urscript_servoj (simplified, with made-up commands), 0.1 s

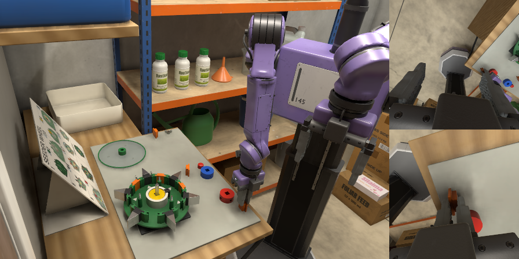R joints 128 -18 19 120 -35 -9 2, 351 -96 54, 0 0 -100, 89 -46 0, 13. L joints 156 -2 18 83 20 -88 44, 525 125 422, 0 0 -100, 0 -100 0, 94. Torso joints 828. Base. Camera 1067 184 770, -70 -49 -52, -61 79 7
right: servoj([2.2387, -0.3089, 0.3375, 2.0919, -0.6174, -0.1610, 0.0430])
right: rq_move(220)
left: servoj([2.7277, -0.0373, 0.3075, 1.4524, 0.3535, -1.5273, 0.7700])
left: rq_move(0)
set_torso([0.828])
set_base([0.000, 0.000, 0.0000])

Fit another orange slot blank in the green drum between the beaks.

right: servoj([2.2729, -0.1482, 0.3506, 2.0883, -0.6891, -0.2942, -0.0874])
right: rq_move(255)
left: servoj([2.7262, -0.0393, 0.3083, 1.4497, 0.3544, -1.5287, 0.7718])
set_base([0.000, 0.000, -0.0001])
